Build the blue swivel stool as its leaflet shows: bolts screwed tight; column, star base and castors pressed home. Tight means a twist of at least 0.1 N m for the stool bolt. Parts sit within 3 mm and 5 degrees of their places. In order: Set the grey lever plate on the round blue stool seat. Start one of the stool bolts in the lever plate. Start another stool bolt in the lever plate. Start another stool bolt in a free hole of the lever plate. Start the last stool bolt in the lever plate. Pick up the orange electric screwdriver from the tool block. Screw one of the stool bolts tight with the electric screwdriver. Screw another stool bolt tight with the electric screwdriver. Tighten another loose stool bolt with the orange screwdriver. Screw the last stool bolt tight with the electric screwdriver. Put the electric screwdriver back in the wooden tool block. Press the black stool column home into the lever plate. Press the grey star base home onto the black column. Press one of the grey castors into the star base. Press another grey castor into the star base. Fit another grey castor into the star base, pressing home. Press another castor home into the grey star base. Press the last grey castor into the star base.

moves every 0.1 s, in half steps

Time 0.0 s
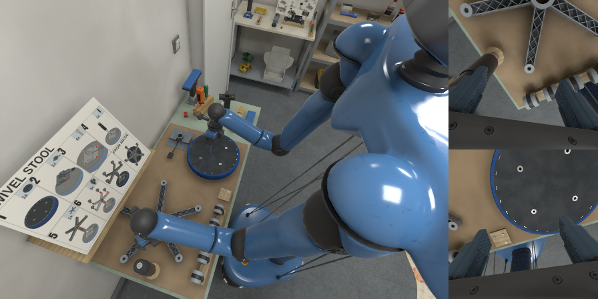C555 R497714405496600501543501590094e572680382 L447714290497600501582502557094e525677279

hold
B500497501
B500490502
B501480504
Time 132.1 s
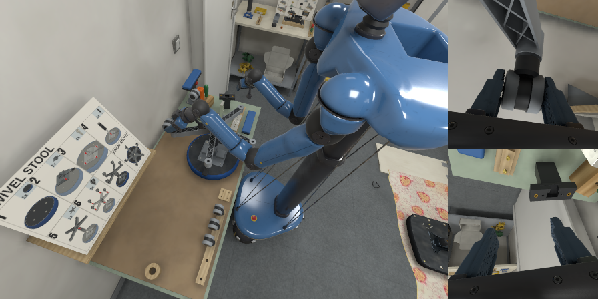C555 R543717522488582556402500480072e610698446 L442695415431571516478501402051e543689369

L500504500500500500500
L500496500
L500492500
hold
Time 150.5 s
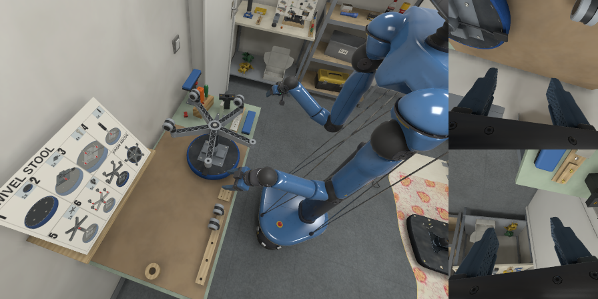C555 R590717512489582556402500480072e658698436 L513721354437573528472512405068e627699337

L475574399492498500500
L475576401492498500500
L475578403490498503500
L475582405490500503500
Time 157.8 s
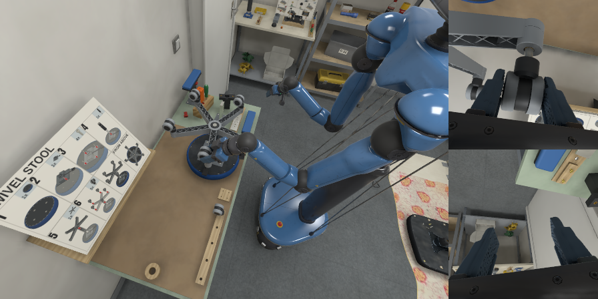C555 R590717512489582556402500480072e658698436 L487692373431570519475501403050e594692345

hold
hold
hold
L500512500
L500526500
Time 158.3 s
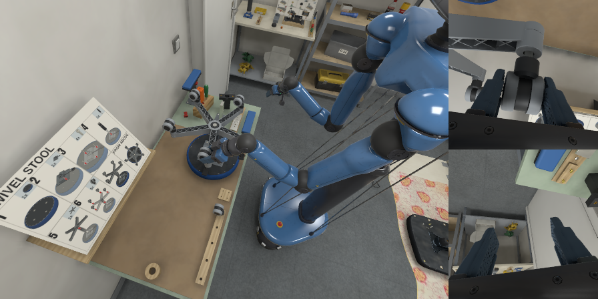C555 R590717512489582556402500480072e658698436 L487694373431570518475501403050e594693345

L500532500500500498500
L500530500498500496500
L500540500498500494500
L498550500500500492500
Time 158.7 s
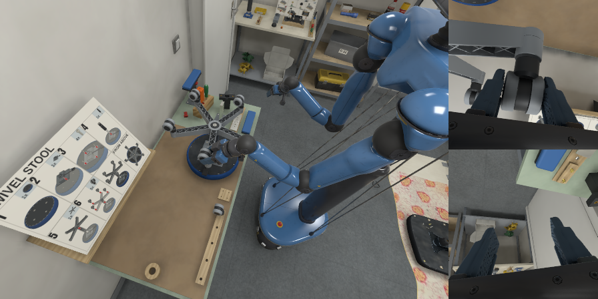C555 R591717512488582556402500480072e658698436 L487696373431570518475500403050e595693345

L498552500
L500548500
L500536500498500492500
L500524500500500494500
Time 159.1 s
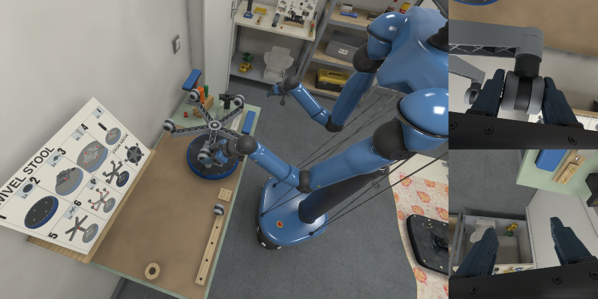C555 R591718512488582556402500480072e658698436 L487696373431570518475501403050e595693345

L502512500500500496500
L502502500500500498500
L502496500
L502492500
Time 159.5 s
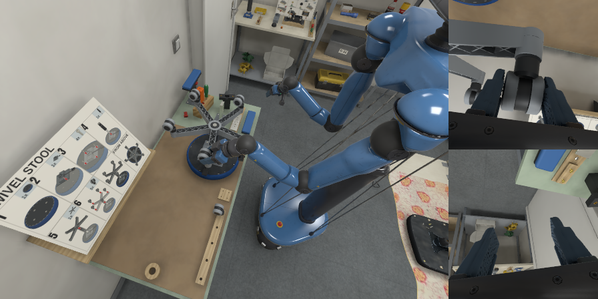C555 R590717512489582556402500480072e658698436 L487696373431570518475500403050e596693345

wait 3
L502494500
L502498500500500500518
hold
hold
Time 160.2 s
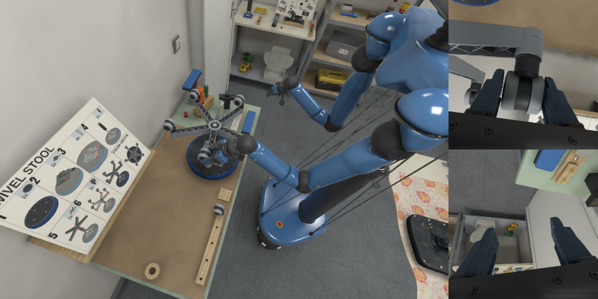C555 R590717512489582556402500480072e658698436 L487695373431570518475500403059e595693345

L502502500
L502500500
L514482495
L528460493
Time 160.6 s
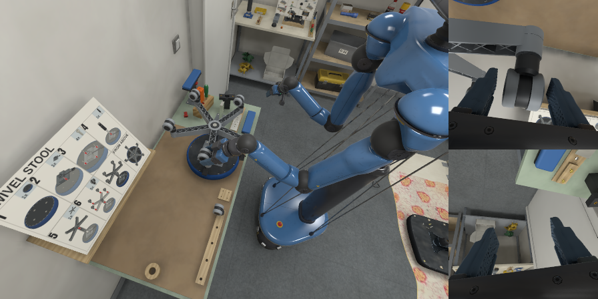C555 R590717512489582556402500480072e658698436 L488693373431570518475500403068e595693345

L541452488500504500500
L551460483500510498500
L554506467500512496500
L554560451500514496500
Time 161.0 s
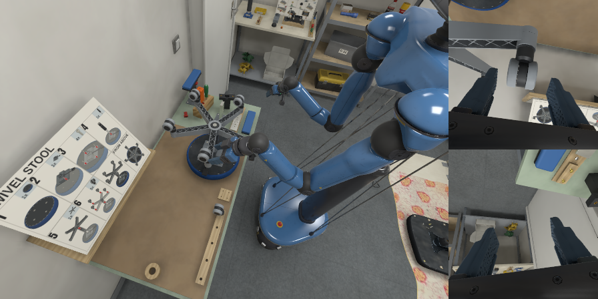C555 R590717512489582556402500480072e658698436 L499687369433571522469501405068e600695342

L539594444500508496500
L525606443498502496500
L515610443498500496500
L511612443498498496500
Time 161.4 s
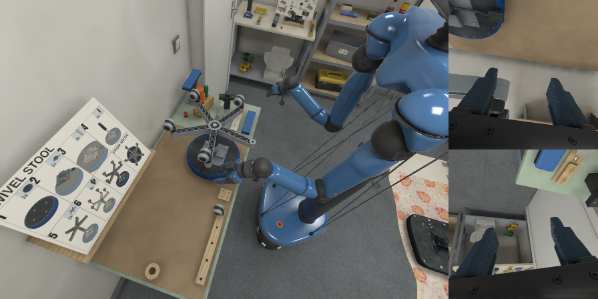C555 R590717512489582556402500480072e658698436 L505710356436573524466501406068e616698338

L511612443498496496500
L511612445500496498500
L511610445500496500500
L511610445498494500500
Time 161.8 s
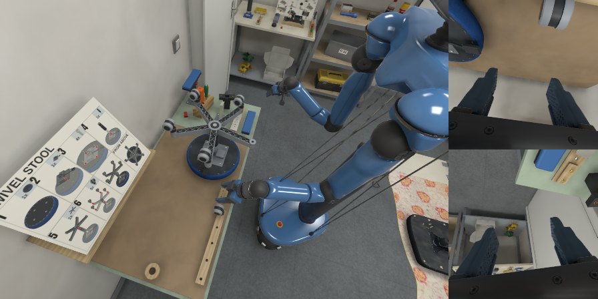C555 R590717512489582556402500480072e658698436 L508734344437574522468501405068e624699337

L510604451498494500500
L508596462498496500500
L505574478498496500500
L501548490
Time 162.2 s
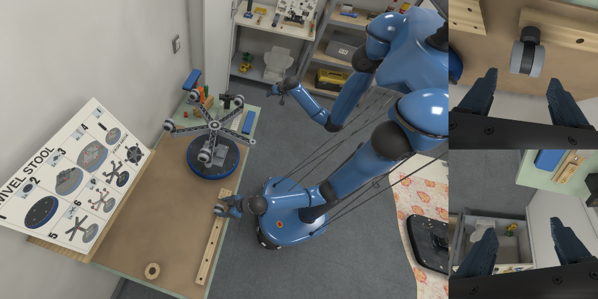C555 R590717512489582556402500480072e658698436 L509755336436574519471500404068e625699337

L500522498
L500506500
hold
hold
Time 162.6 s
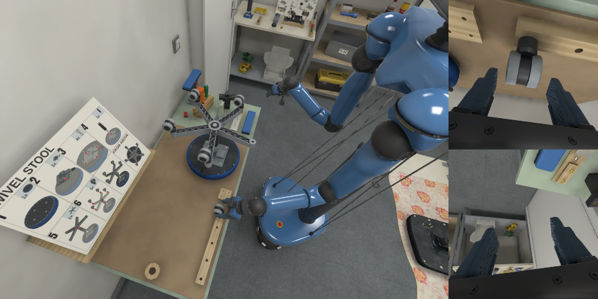C555 R590717512489582556402500480072e658698436 L509758335436574519472500404068e624699337

L496512502
L492526504500502500500
L492532504
L492528502
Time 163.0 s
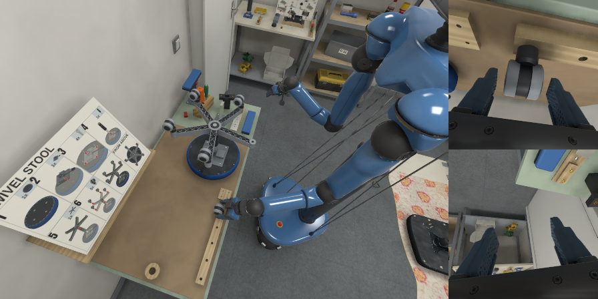C555 R590717512489582556402500480072e658698436 L508764336436574519471500404068e622698336

L494526502
L496522502
hold
L500502500
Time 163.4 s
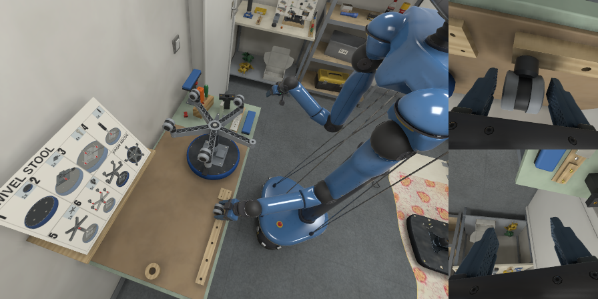C555 R590717512489582556402500480072e658698436 L507767336436574519471500404068e620698336

L500500500
L500500500500500500460
L500500500500500500460
L500500500500500500460
hold
L500498500500500500460
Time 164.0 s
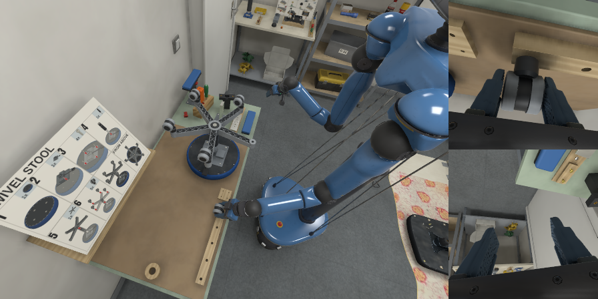C555 R590717512489582556402500480072e658698436 L507767336436574519471500404051e619698336

L500498500500500500490
L500498500500500500490
L500500500500500500490
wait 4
L500478500
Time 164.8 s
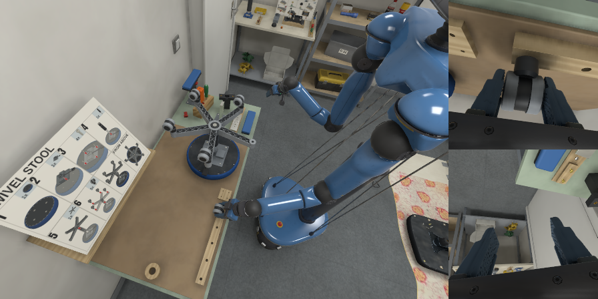C555 R590717512489582556402500480072e658698436 L507767336436574519471500404050e619698336

L502456502
L509438514
L515426529
L524416545498500500500
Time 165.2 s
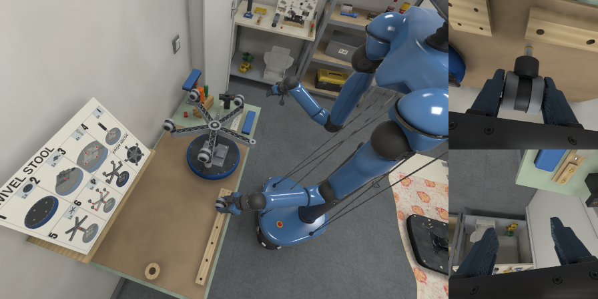C555 R590717512489582556402500480072e658698436 L509752341436575519471499404050e625699337

L529410559
L533410566498500502500
L536412570
L536412572498500502500
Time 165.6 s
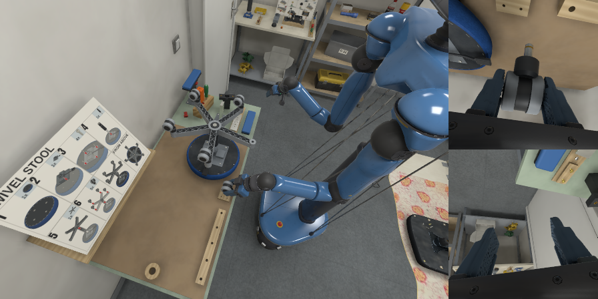C555 R590717512489582556402500480072e658698436 L517733355435574517472497404050e633698336

L536412570
L538414572
L536414572500498502500
L536414574
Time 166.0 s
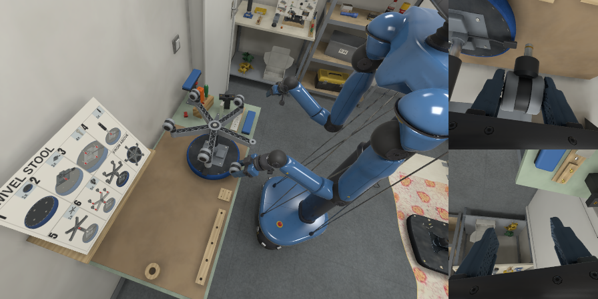C555 R590717512489582556402500480072e658698436 L525714371434574515473496404050e634698334

L538414574
L538416574500498502500
L538418576
L540420578502496502500
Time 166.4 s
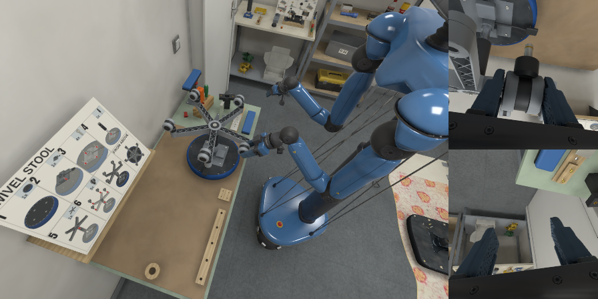C555 R590717512489582556402500480072e658698436 L534696387433573514475496403050e626699337

L540426580504494502500
L536448574506494500500
L531472565506492498500
L518498541
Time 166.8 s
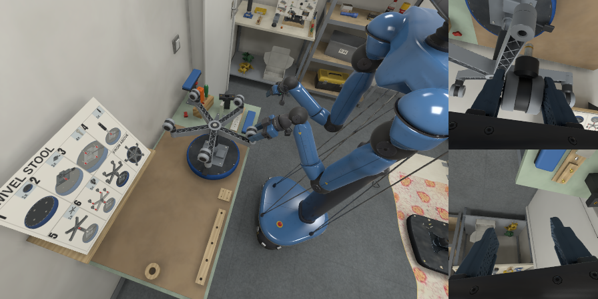C555 R590717512489582556402500480072e658698436 L541686402432572513481499402050e618698347

L507516518502498500500
L502516502
hold
hold
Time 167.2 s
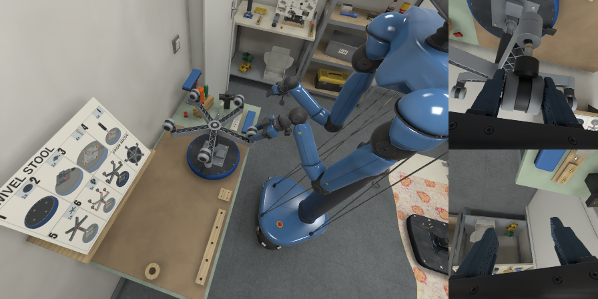C555 R590717512489582556402500480072e658698436 L541689402432572513481500402050e619698346

hold
L498502504
L496506506500500502500
L498508502
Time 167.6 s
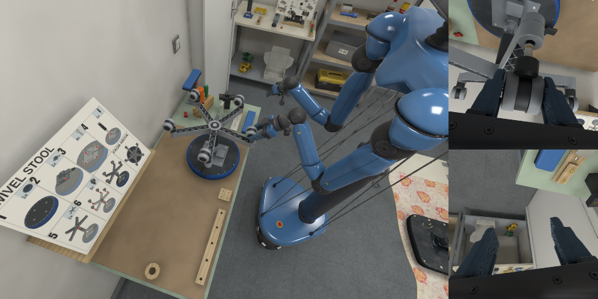C555 R590717512489582556402500480072e658698436 L541690403432572513481500402050e619698346

L500510500500500502500
L500512500
L500512500
hold
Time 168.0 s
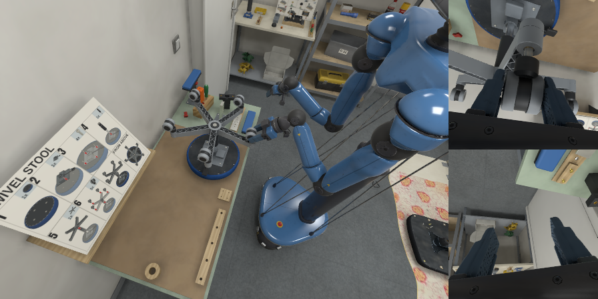C555 R591717512489582556402500480072e658698436 L541692403431571513481500402050e620698345

hold
hold
L500500500
L500502500
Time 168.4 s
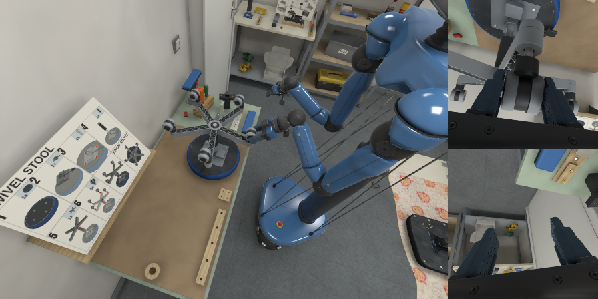C555 R590717512489582556402500480072e658698436 L541692403431571513481500402050e620698344

L500512500
L500522502
L498528502500500498500
L498528500500500496500
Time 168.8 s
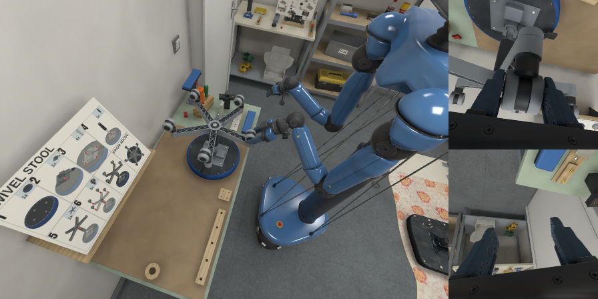C555 R591717512488582556402500480072e658698436 L541695403431571513481500402050e621698343

L498536500498500494500
L496544500498500492500
L496544502
L496542502
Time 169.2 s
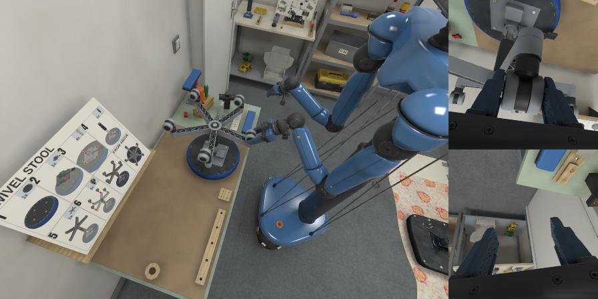C555 R591717511488582556402500480072e658698436 L541696403431571513481500402050e621698342

L496526500498500494500
L498510500498500498500
L498500500
L498494500
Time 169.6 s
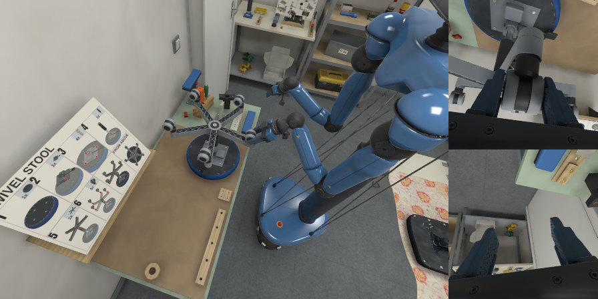C555 R590718512489582556402500480072e658698436 L541695403431571513481500402050e621698343

L500492502498500500500
hold
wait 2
L500496500
L500498500498500500518
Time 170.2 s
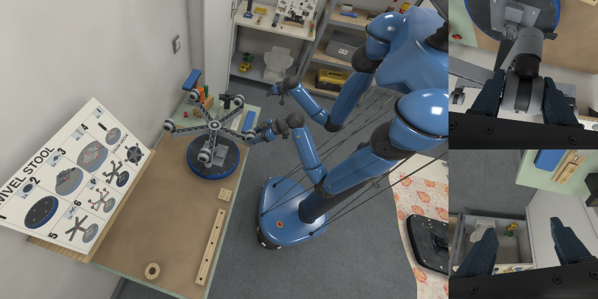C555 R590717512489582556402500480072e658698436 L541695403431571513481500402050e621698343

hold
hold
hold
L502498500
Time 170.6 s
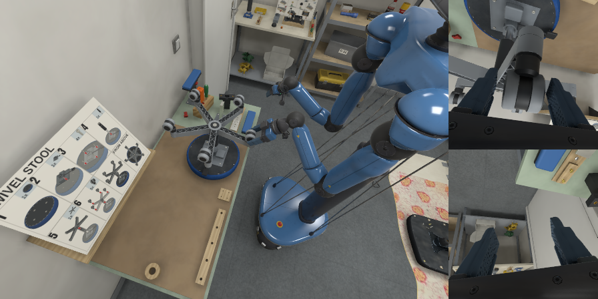C555 R590717512489582556402500480072e658698436 L541695403431571513481500402068e621698343

L514478497
L526456495502500500500
L525440489506494500500
L515436479508488498500
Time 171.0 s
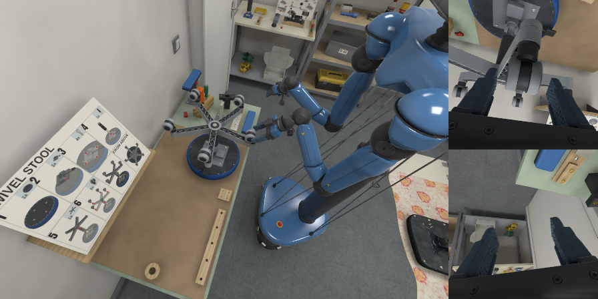C555 R590717512489582556402500480072e658698436 L545687402431571513483502401068e620698345

L482444457510482497500
L447458435510476497500
L432478419506480496500
L435496411500488494500
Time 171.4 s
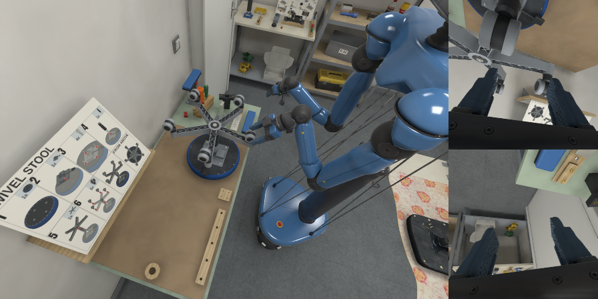C555 R590717512489582556402500480072e658698436 L537678389431572508497508400068e613697349

L443506407494496494500
L451508402492500494500
L459506400494502494500
L463504400494504496500
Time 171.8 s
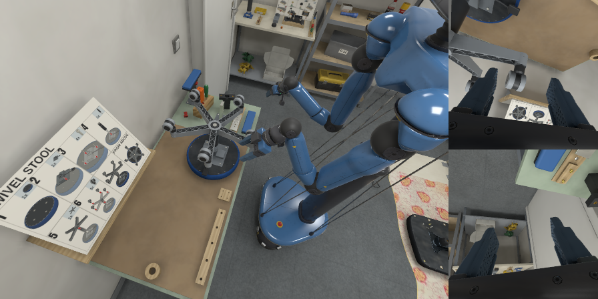C555 R590717512488582556402500480072e658698436 L525679368435576504499504400068e609697344

L469502399494504498500
L473500401494504498500
L480498417496504500500
L487498441
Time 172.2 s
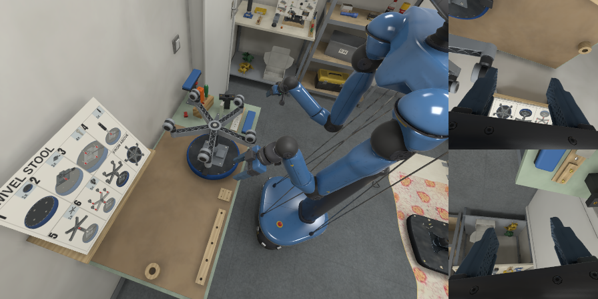C555 R590717512489582556402500480072e658698436 L519679347436577504495501400068e607696339

L494498470498502500500
L498498492
hold
hold
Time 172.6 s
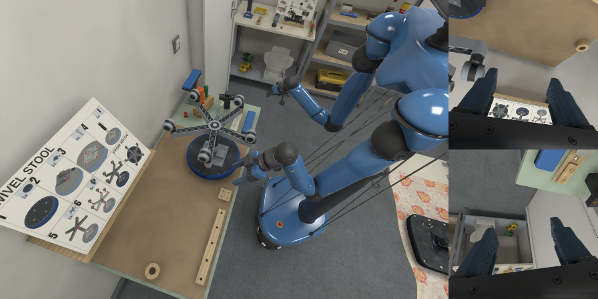C555 R590717512489582556402500480072e658698436 L519679343436577504494500400068e606696338

hold
hold
hold
hold
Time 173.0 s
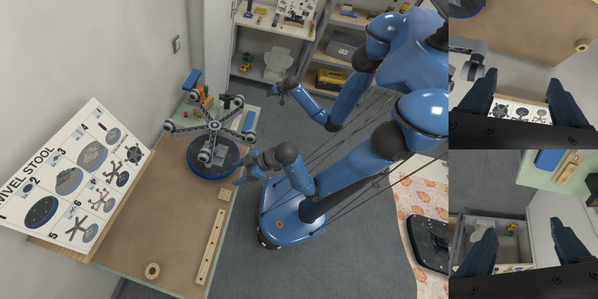C555 R590717512489582556402500480072e658698436 L519679343436577504494500400068e606696338

hold
hold
hold
hold
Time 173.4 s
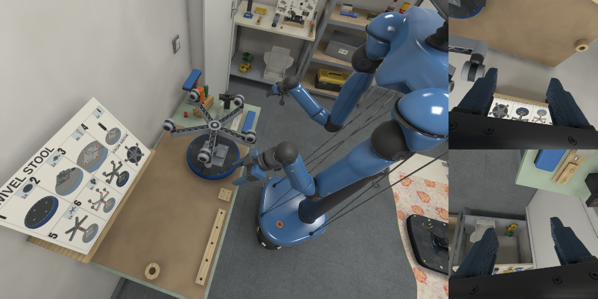C555 R590717512489582556402500480072e658698436 L519679343436577504494500400068e606696338

hold
hold
